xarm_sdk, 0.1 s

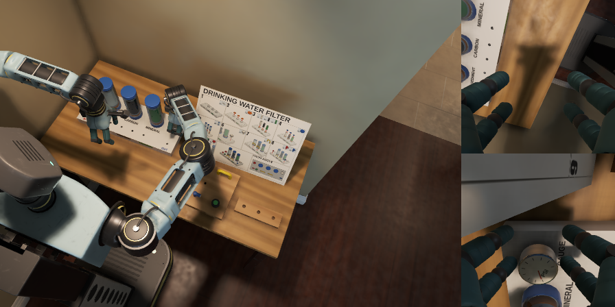R 569 -99 61, 0 0 -100, -100 -2 0, 46, tips 19 -31 131, 19 31 131, -19 31 131, -19 -31 131. L 341 32 311, 0 0 -100, -94 -33 0, 56, tips 19 36 130, 19 -36 131, -19 -36 131, -19 36 131. Base. Camera -35 -456 1322, 41 9 -91, 36 -93 8
right.set_servo_cartesian([568.8, -99.4, 61.4, 180.0, 0.1, -88.6])
right.set_gripper_position(352)
right.move_thumb(18.6, -31.2, 130.9)
right.move_index(18.6, 31.3, 130.9)
right.move_middle(-18.6, 31.5, 130.9)
right.move_ring(-18.6, -30.9, 130.8)
left.set_servo_cartesian([341.1, 31.7, 310.9, 179.9, -0.3, -70.8])
left.set_gripper_position(424)
left.move_thumb(19.1, 36.0, 130.4)
left.move_index(18.6, -35.9, 130.6)
left.move_middle(-18.6, -35.8, 130.8)
left.move_ring(-18.6, 35.6, 131.0)
base.move(0.0, 0.0, 0.0)

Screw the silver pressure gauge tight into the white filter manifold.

right.set_servo_cartesian([569.3, -100.1, 61.7, 180.3, -0.2, -88.0])
right.set_gripper_position(288)
right.move_thumb(18.6, -27.0, 130.8)
right.move_index(18.6, 26.8, 130.8)
right.move_middle(-18.6, 27.1, 130.9)
right.move_ring(-18.6, -26.4, 130.8)
left.set_servo_cartesian([341.3, 31.7, 310.8, 180.0, -0.2, -70.8])
left.set_gripper_position(426)
left.move_thumb(18.7, 36.6, 130.3)
left.move_index(18.6, -36.6, 130.6)
left.move_middle(-18.6, -36.0, 130.8)
left.move_ring(-18.6, 35.5, 131.0)
